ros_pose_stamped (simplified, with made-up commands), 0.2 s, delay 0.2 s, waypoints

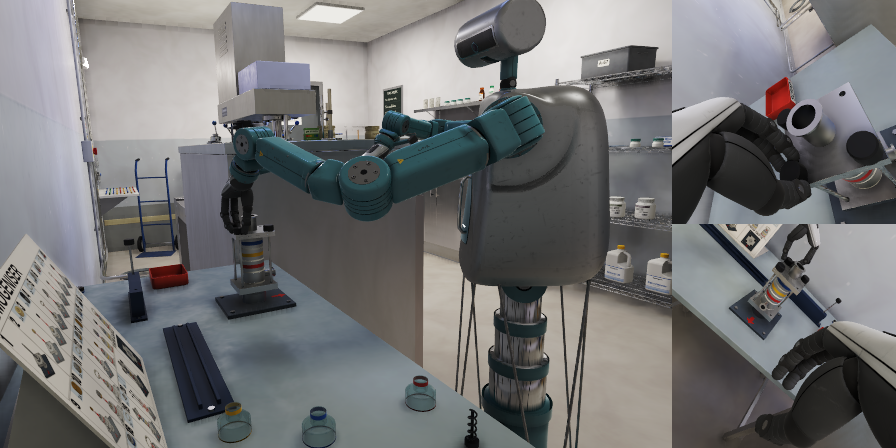R 421 -128 258, 0 0 -100, 71 71 0, 38, tips 14 20 124, 24 73 125, 7 73 125. L 641 260 207, 0 0 -100, -90 44 0, 21, tips 18 -29 124, 24 -64 125, 6 -65 125. Base. Camera 90 1162 393, 32 -93 -18, -95 -32 -3
right_pose: {position: {x: 0.4208, y: -0.1284, z: 0.2578}, orientation: {x: 0.381, y: 0.924, z: 0.002, w: 0.001}}
right_gripper: {position: 0.0380}
right_thumb: {thumb_x: 0.0145, thumb_y: 0.0201, thumb_z: 0.1242}
right_index: {index_x: 0.0238, index_y: 0.0732, index_z: 0.1253}
right_middle: {middle_x: 0.0068, middle_y: 0.0730, middle_z: 0.1250}
left_pose: {position: {x: 0.6414, y: 0.2602, z: 0.2068}, orientation: {x: -0.530, y: 0.848, z: 0.002, w: 0.000}}
left_gripper: {position: 0.0207}
left_thumb: {thumb_x: 0.0176, thumb_y: -0.0288, thumb_z: 0.1244}
left_index: {index_x: 0.0240, index_y: -0.0642, index_z: 0.1251}
left_middle: {middle_x: 0.0058, middle_y: -0.0649, middle_z: 0.1249}
base: {forward: 0.0000, left: 0.0000, turn_left: 0.000}

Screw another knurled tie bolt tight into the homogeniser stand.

right_pose: {position: {x: 0.4204, y: -0.1288, z: 0.2578}, orientation: {x: 0.381, y: 0.924, z: 0.002, w: 0.001}}
right_thumb: {thumb_x: 0.0137, thumb_y: 0.0207, thumb_z: 0.1242}
left_pose: {position: {x: 0.6426, y: 0.2595, z: 0.2073}, orientation: {x: -0.862, y: 0.507, z: 0.002, w: -0.002}}
left_gripper: {position: 0.0200}
left_thumb: {thumb_x: 0.0161, thumb_y: -0.0287, thumb_z: 0.1237}
left_index: {index_x: 0.0239, index_y: -0.0647, index_z: 0.1250}
left_middle: {middle_x: 0.0057, middle_y: -0.0649, middle_z: 0.1248}
base: {forward: -0.0001, left: -0.0002, turn_left: 0.000}
